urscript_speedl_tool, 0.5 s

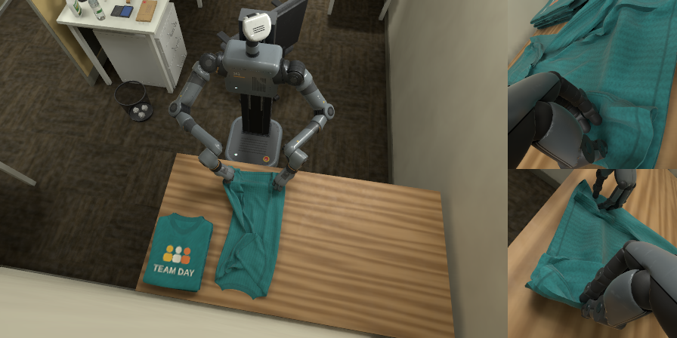R -149 1480 629, -15 99 5, 94 16 -30, 0, tips 15 39 124, 24 50 125, 6 52 125, -13 48 121. L 138 1538 611, -1 100 1, 71 0 70, 18, tips 17 -29 123, 25 -64 124, 6 -65 124, -14 -60 121. Base. Camera 1557, 0 91 41, 100 0 0

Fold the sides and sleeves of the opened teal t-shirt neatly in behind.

speedl(in_tool([-0.005, -0.009, 0.010, 0.03, 0.00, 0.00]), a=5) # right
rq_move(255) # right
set_thumb([0.000, 0.000, 0.000]) # right
set_index([0.000, 0.000, 0.000]) # right
set_middle([0.000, 0.000, 0.000]) # right
set_ring([0.000, 0.000, 0.000]) # right
speedl(in_tool([0.000, 0.000, 0.000, 0.00, 0.00, 0.00]), a=5) # left
rq_move(204) # left
set_thumb([0.000, 0.000, 0.000]) # left
set_index([0.000, 0.000, 0.000]) # left
set_middle([0.000, 0.000, 0.000]) # left
set_ring([0.000, 0.000, 0.000]) # left
set_base([0.000, 0.000, 0.000])
